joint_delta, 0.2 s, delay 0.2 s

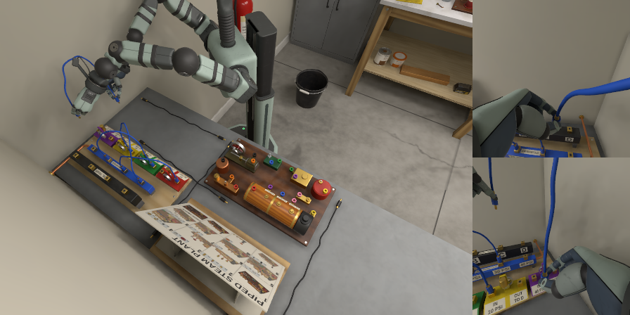R joints 143 16 33 101 6 5 28, 598 -2 201, 15 74 -66, 98 -18 2, 3, tips 13 29 104, 13 50 105, 6 38 52, -8 37 46. L joints 140 7 43 60 58 -10 41, 704 167 333, 64 -35 -68, -47 -88 1, 1, tips 8 -31 104, 14 -50 106, 5 -38 53, -9 -36 47. Torso joints 650. Base. Camera 360 962 994, -15 -49 -86, -93 37 -5

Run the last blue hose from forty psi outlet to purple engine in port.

R478484511488499523518497t501509497i501491497m500500500r500500500 L378414462316454481499499t510475489i504525487m500500500r500500500
